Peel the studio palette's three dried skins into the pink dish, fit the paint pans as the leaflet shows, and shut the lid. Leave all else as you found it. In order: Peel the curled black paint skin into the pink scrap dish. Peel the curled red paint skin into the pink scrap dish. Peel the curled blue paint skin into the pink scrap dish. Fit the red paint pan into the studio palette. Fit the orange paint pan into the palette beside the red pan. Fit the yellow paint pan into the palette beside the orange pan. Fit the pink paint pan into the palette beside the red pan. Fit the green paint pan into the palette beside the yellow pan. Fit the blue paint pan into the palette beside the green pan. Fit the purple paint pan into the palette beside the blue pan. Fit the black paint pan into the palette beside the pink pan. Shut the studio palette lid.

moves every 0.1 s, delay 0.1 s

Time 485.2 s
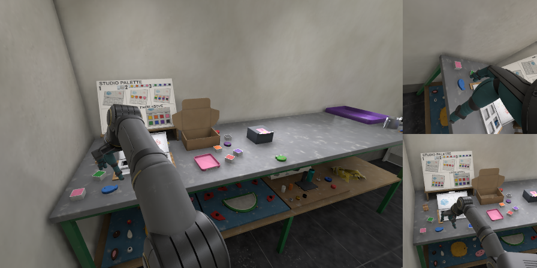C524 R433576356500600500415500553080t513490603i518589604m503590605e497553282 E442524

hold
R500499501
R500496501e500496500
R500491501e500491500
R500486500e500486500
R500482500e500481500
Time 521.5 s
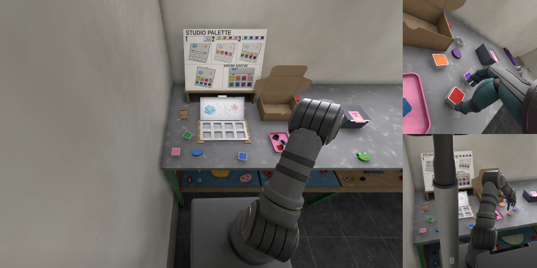C553 R635663364500600500582500557052t513507605i518572606m503571606e566568309 E499554

hold
R500500500
hold
R500501500500499500500t500501500i500499500
R500508500t500504500i500498500m500498500
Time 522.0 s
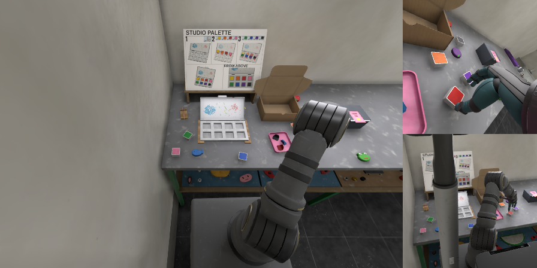C553 R636664364500600500582500557052t513507605i518572606m503571606e568569309 E499554

R500515500t500501500i500499500m500499500
R500520501
R501519501
R500518501
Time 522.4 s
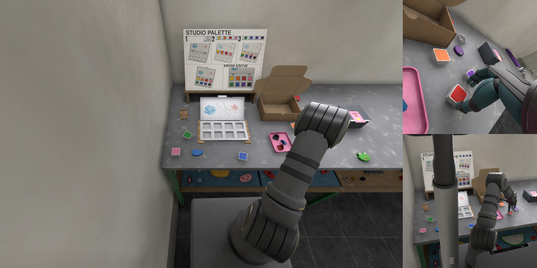C553 R636668364500600500581500558049t513509605i518571606m503570606e570571310 E499554

R500515500
R500509500
hold
hold
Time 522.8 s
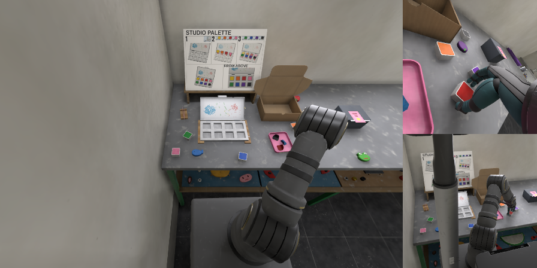C553 R637674364500600500581500558049t513508605i518571606m503570606e572574311 E499554

Rt500502500i500498500m500497500
Rt500504500i500496500m500495500
Ri500496500m500494500
Rt500504500i500495500m500494500
Rt500504500i500495500m500494500
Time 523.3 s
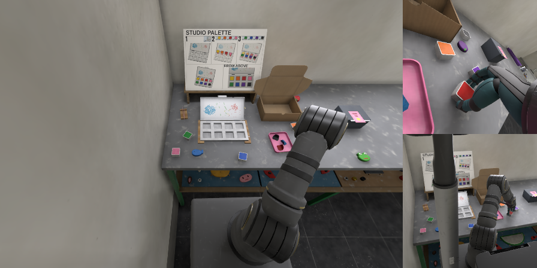C553 R637674364500600500581500558042t513511605i518567606m504565606e572574311 E499554

Rt500504500i500495500m500494500
Rt500501500i500494500m500497500
Rt500499500i500494500m500500499
Rt500501499i500498499m500498499
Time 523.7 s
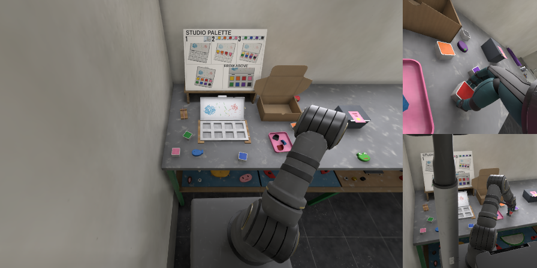C553 R637674364500600500581500558036t513512605i518561606m503561606e572574311 E499554

Rt500510499i500496499m500496499
Rt501518497i499493498m500494499
Rt502521496i499489497m500493498
hold
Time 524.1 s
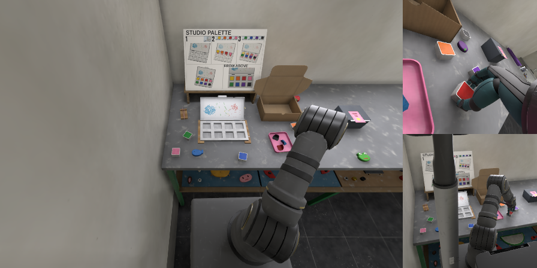C553 R637674364500600500581500558034t513514604i518560605m503560606e572574311 E499554

Rt501519496i500488497m500492497
hold
hold
R497487501500501500500
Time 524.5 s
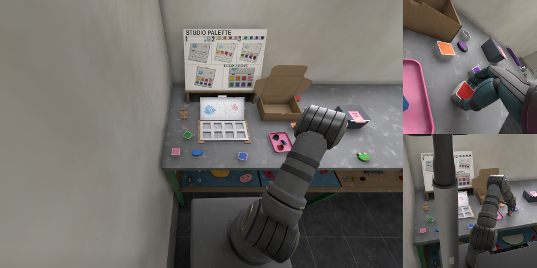C553 R637674364500600500581500558033t513514604i518560605m503560605e572574311 E499554

R492475503500503500500
R476467508500506500500
R460468513500509500500
R447471518499511500500
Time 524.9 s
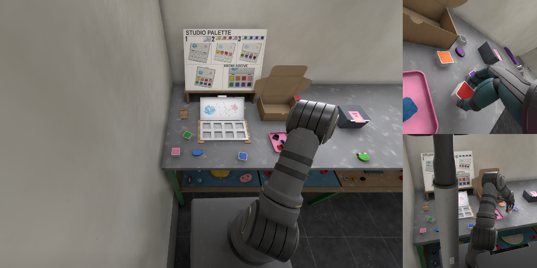C553 R631666366500600500584500554033t513514604i518560605m503560605e565570312 E499554

R443476519499511500500
R441480520500511500500
R440483520500511499500
R439486520500511499500
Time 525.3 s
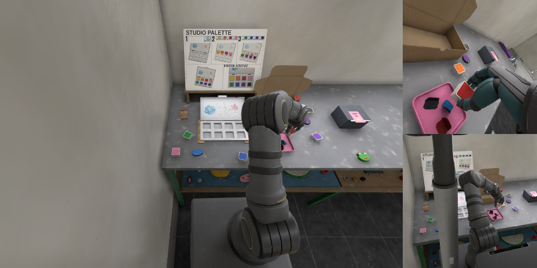C553 R610657373499600500591500542033t513514604i518560605m503560605e540569316 E499554

R439489520500511500500
R439493520500511500500
R439497520499511500500
R439501520499511500500
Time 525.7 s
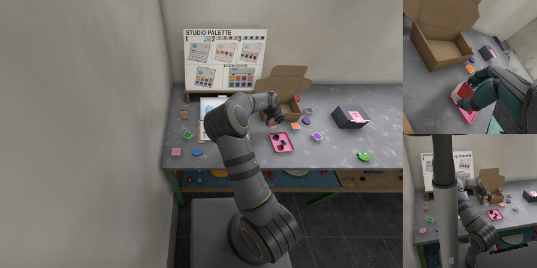C553 R587653381500600501596500528033t513514604i518560605m503560605e518575316 E499554

R439506519500511500500
R440511518500511500500
R441515518500511500500
R443519518500511501500
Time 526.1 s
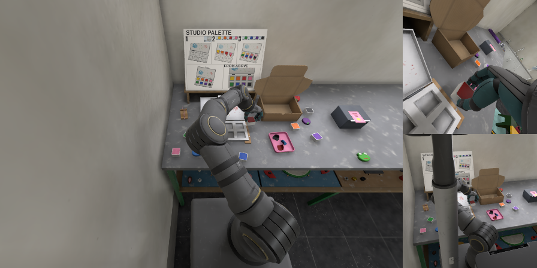C553 R564656389501600500599499514033t513514604i518560605m503560605e507585314 E499554

R446522517500510501500
R457522513500508501500
R470519509500506500500
R485512505
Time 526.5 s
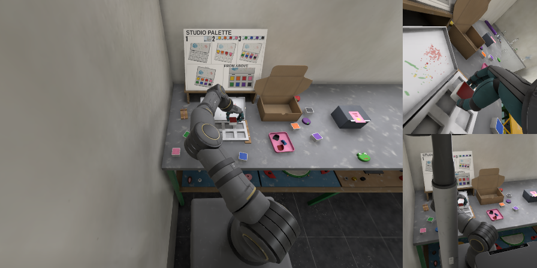C553 R545664395500600500600500501033t513514604i518560605m503560605e505596317 E499554

R495505502
R500501500500500501500
hold
hold
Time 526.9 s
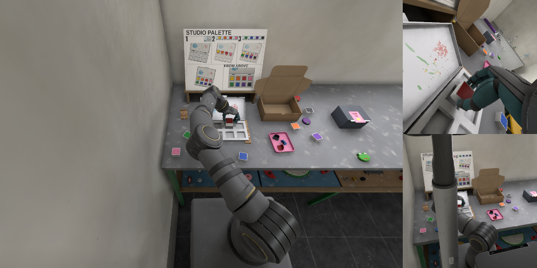C553 R542666396500600500600500499033t513514604i518560605m503560605e505600318 E499554

R502506499500499501500
R503513499500498501500
R502515499e498509500
R502513499
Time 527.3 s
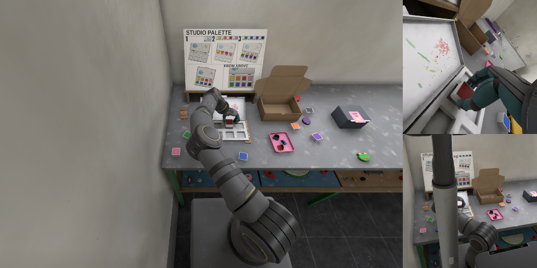C553 R543670395499600500600501501033t513514604i518560605m503560605e505601318 E499554

R501511499
R501509500t500514497i500492498m501494498
R500505500t500505500i500497500m500498500
R499501500t500499500i500501500m500501500
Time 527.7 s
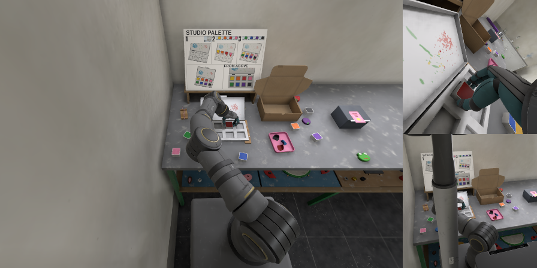C553 R543673395499600500600501501033t513514604i518560605m503560605e505603318 E499554

R498499500t500499500i500502500
Rt500499500i500502500m500502500
R500499500t500498500i500502500m500502500
Rt500497500i500503500m500503500
Rt500499500
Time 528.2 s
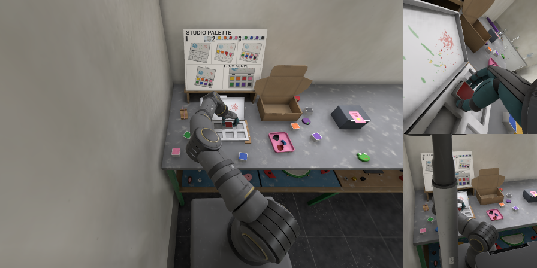C553 R542673395499600500600501501038t513512605i518563605m503563605e505603318 E499554

Ri500502500m500502500
R502492499t500501500m500502500
R504480498t500501500
R515472490500498500500t500496500i500506500m500506500
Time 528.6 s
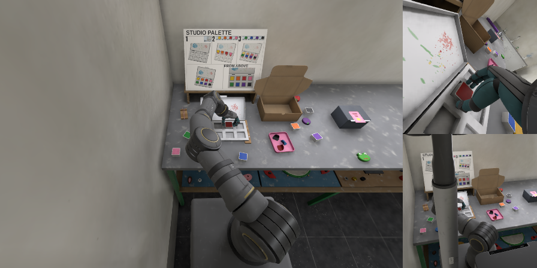C553 R542672395499600500600501501042t513511605i518565605m503566605e505603318 E499554

R531471480500497500500
R544478470500496500500
R551487464500496500500
R547495466500496499500
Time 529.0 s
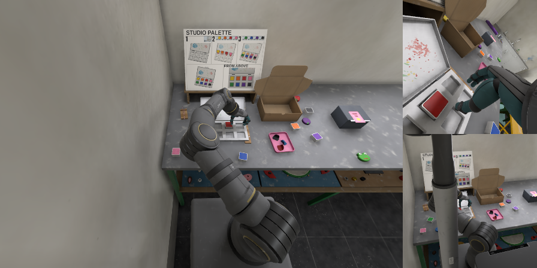C553 R554662387499600500600501505051t513507605i518571605m503571605e502592314 E499554

R537500473500497499500
R523502483
R511502492
R504501498499500500500
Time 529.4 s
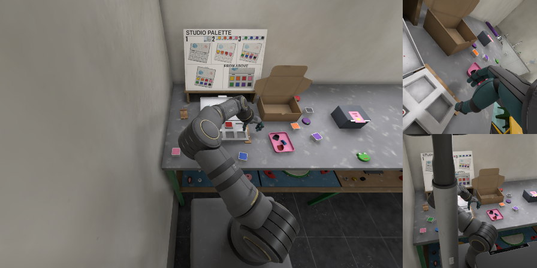C553 R566662377500600501600500509051t513507605i518571605m503571605e502585311 E499554

R501500500
hold
hold
B501497500
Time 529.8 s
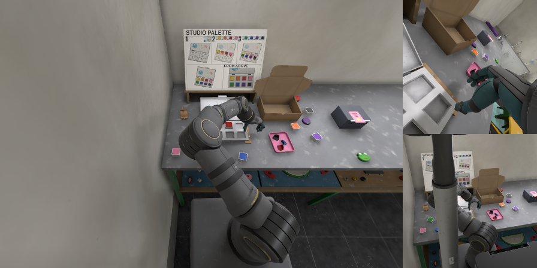C553 R567662377500600500600500509051t513507605i518571605m503571605e503585311 E499554

B503488500
B505475500
B507463500
B509454500
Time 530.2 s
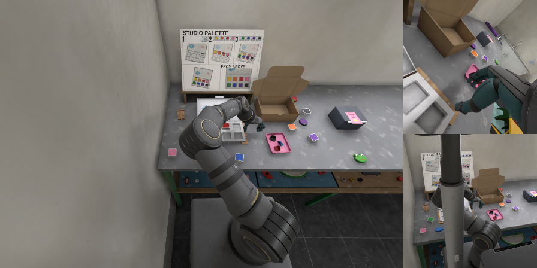C553 R567662377500600500600500509051t513507605i518571605m503571605e502585311 E499554

B511446500
B513440501
B514437501
B513437500
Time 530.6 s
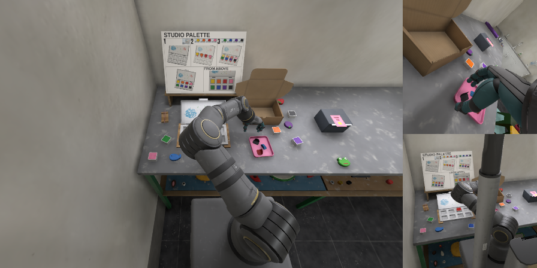C553 R567662377500600500600500509051t513507605i518571605m503571605e500585311 E499554

B513440500
B512444501
B510451501
B508459500
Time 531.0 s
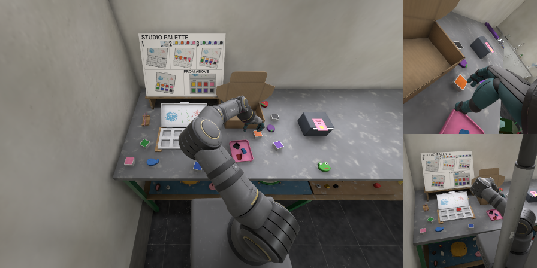C553 R566662377500600500600500509051t513507605i518571605m503571605e500585310 E499554

B506470500
B504482500
hold
hold
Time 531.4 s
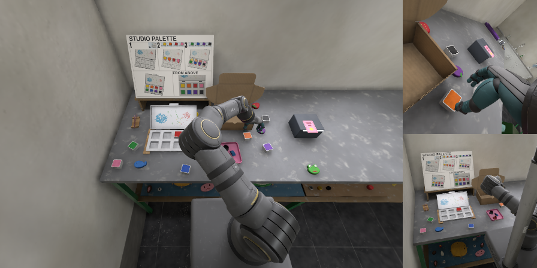C553 R566662377499600500600501509051t513507605i518571605m503571605e502585311 E499554

hold
hold
hold
R497503499
